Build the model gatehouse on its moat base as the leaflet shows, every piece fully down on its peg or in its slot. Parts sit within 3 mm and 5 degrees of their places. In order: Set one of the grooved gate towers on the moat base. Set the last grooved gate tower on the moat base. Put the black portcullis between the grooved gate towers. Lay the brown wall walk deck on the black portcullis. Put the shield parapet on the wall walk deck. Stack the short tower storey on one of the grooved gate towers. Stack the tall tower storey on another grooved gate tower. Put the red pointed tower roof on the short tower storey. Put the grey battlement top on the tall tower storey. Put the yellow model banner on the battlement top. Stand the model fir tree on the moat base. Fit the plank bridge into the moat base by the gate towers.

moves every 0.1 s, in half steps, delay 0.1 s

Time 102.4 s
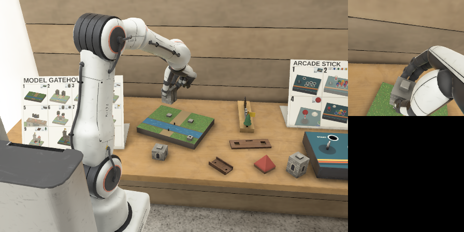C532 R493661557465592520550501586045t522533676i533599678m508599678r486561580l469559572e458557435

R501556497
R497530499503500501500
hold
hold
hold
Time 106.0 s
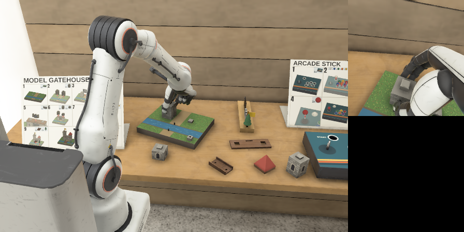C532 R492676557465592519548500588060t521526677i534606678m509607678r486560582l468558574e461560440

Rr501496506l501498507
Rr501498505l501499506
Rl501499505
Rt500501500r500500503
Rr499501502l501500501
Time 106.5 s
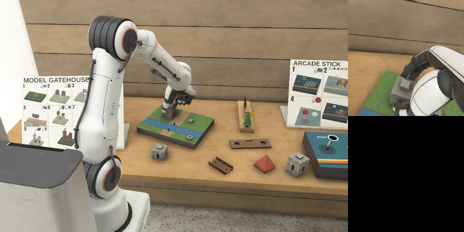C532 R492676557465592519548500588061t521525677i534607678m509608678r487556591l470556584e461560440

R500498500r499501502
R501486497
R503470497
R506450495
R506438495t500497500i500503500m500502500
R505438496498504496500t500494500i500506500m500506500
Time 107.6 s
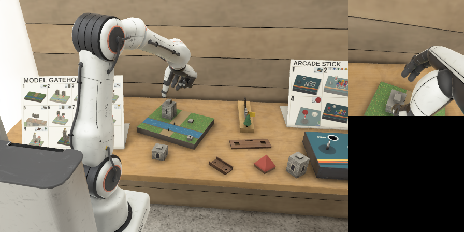C532 R494654557470593519553500585071t521520677i534612678m509613678r486557593l470556584e455555430

R497448499495508494500
R496448502495508494500
R488456503495510494500
R478462506494512492500
R475468507491512491500
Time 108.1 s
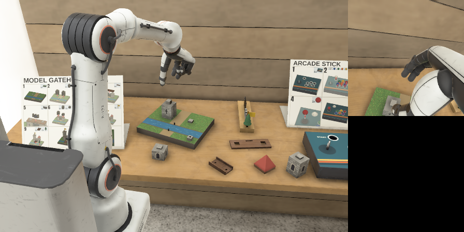C532 R493640557476596518561500580072t521520677i534612678m509614678r486557593l470556584e451554425

R475470507491514491500
R469486510494514492500
R459500512495514494500
R456510514493516494500
R454512514493516494500
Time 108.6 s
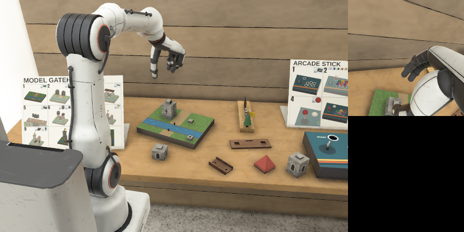C532 R484635559487598514572500569072t521520677i534612678m509614678r486557593l470556584e447554425

R435524521493522494500
R413540526494528496500
R403546529494530496500
R403546529492532497500
R401546530492532497500
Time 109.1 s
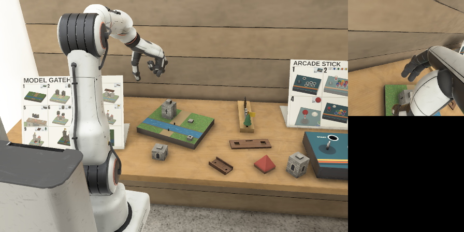C532 R467641565494599511585500552072t521520677i534613678m509614678r486557593l470556584e444556435

R404548531493530499500
R403548529496532500500
R405548528498532501500
R404548526502530504500
R404548526507530506500
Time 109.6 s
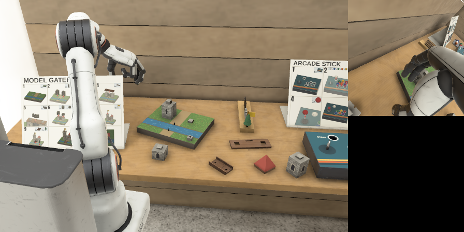C532 R441653572499600508597499523072t521520677i534613678m509614678r486557593l470556584e433566456

R407546523511530504500
R411546521512528503500
R447530513508518503500
R482512504
hold
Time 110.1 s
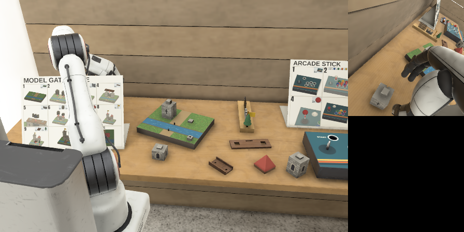C532 R418664579501599517600499497072t521520677i534613678m509614678r486557593l470556584e421579469

hold
hold
hold
hold
R504500498
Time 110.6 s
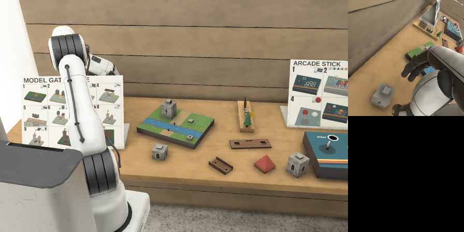C532 R418664579500599516600500497072t521520677i534613678m509614678r486557593l470556584e421579469

hold
hold
hold
R502526510
R503552521
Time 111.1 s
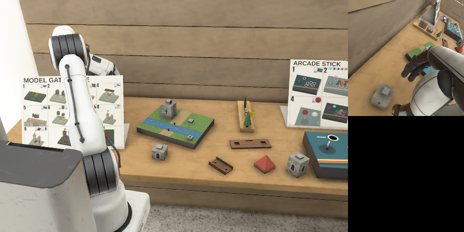C532 R419664579500599517600500497072t521520677i534613678m509614678r486557593l470556584e422579469

R504564527
R501560526
R501554522
R501548517
R500534515
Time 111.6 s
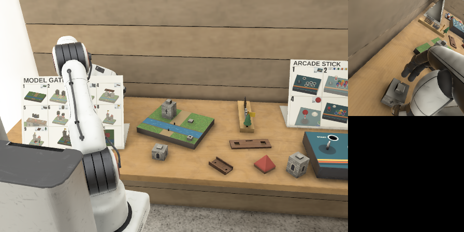C532 R419679586500599516600500497072t521520677i534613678m509614678r486557593l470556584e420588477

R501526511
R500514504
R502506499
hold
Rt500504500i500497500m500497500
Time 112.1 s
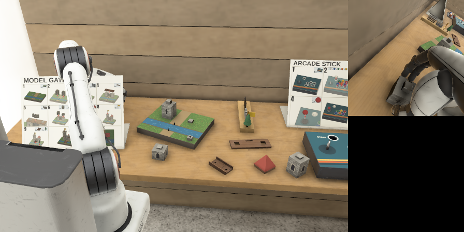C532 R419684588500599516600500497072t521520677i534613678m509614678r486557593l470556584e419592480

Rt500507500i500495500m500494500
Ri500495500
Rt500504500i500495500m500494500
Rt500503500i500495500m500494500
Rt500503500i500495500m500494500
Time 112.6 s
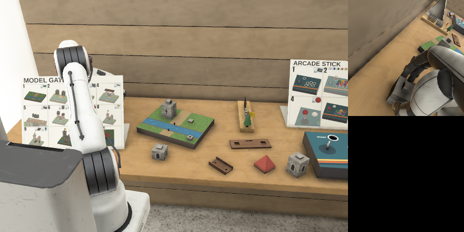C532 R419684588500599516600500497056t521528677i534605678m509604678r486557593l470556584e419591479

Rt500504500i500495500m500494500
Rt500504500i500495500m500494500
Rt500499500i500495500m500494500
Ri500495500m500499499
Rt500505499i499499500m500498499
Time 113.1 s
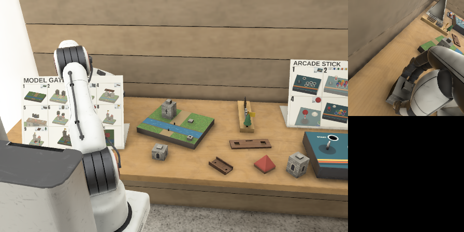C532 R419684588500599516600500497048t521528677i534597678m509598678r486557593l470556584e419591479

Rt501514498i499498499m500496498r500501497l500500497
Rt501520496i499495498m499492497r500500496l501500496
Ri499493498r500500496
Rt501518496i499492498m500491497r500500496l501501496
Rr500501496
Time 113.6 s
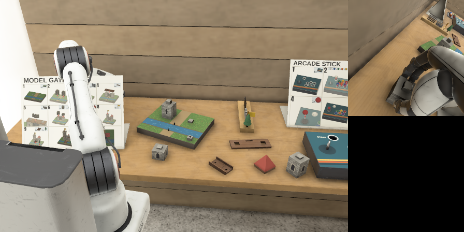C532 R419684588500599516600500497045t522532676i533598678m509598678r486557588l470556580e419592479

Rr500501496l500501497
Rr500501496l500501497
hold
R500496500t500517497r500501496l500501497
R500484500
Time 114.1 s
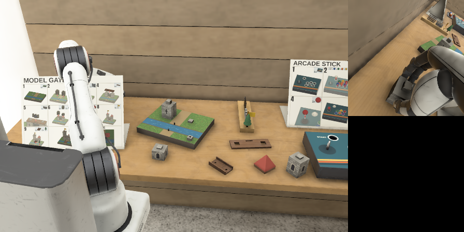C532 R419684588500599516600500497045t522532676i533598678m509598678r486558583l469558575e419592479

R501466497500498500500
R501444497500494500500r499502499l500501498
R501424497500488500500
R503406497500480500500
R504392498500474500500r500502499
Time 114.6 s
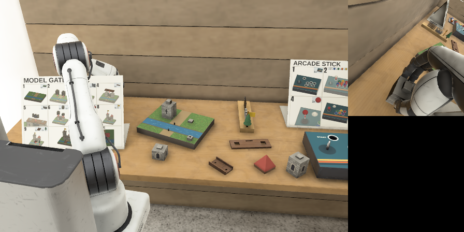C532 R419670588499599516600500504045t521532676i533598678m509598678r486560580l469559572e420587476

R504388498500472500500
R505394496499472498500
R512402492502468499500
R522414490502466499500
R536440483500464500500
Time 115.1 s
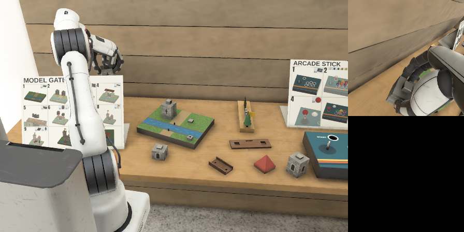C532 R421642587495599515595500532045t521532676i533598677m509598678r486561579l469559572e426574465

R545464479500462500500
R555484475503462501500
R556496474503464501500
R558504473500464500500
R561510474500462500500
